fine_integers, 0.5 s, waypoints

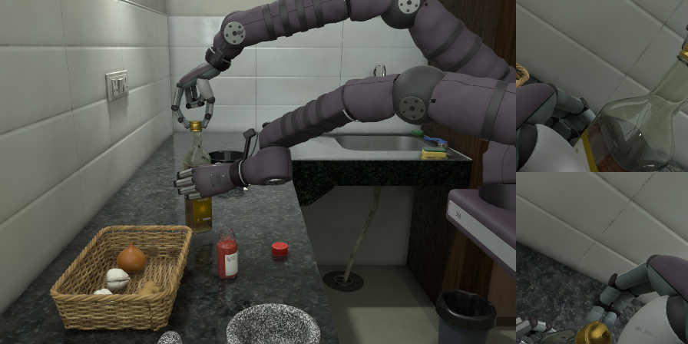R 785 -322 287, -1 -1 -100, 97 -23 0, 24, tips 15 22 139, 24 61 140, 6 62 140, -9 32 68, -22 32 60. L 788 -328 143, 42 -83 -36, -89 -45 0, 55, tips 15 -8 140, 20 -78 141, 4 -78 141, -13 -78 136, -28 -73 120. Camera 642 752 467, -1 -96 -27, -100 1 0
78517,-32237,28670,24635,19477,-115,2432,1519,2225,13883,2398,6121,13996,609,6193,14007,-903,3215,6754,-2235,3153,6050,78805,-32822,14342,18722,-11466,12775,5493,1522,-795,14000,2013,-7758,14111,440,-7818,14082,-1271,-7840,13635,-2775,-7313,12024

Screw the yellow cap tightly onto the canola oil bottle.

78543,-32160,28751,26200,17370,-91,846,1813,5647,12683,2087,4304,13309,503,4394,13209,-905,3376,6090,-2238,3351,5456,78742,-32783,14420,18739,-11444,12740,4014,1780,-4332,13201,1988,-5623,13583,439,-6520,13775,-1236,-7287,13541,-2770,-7270,12024
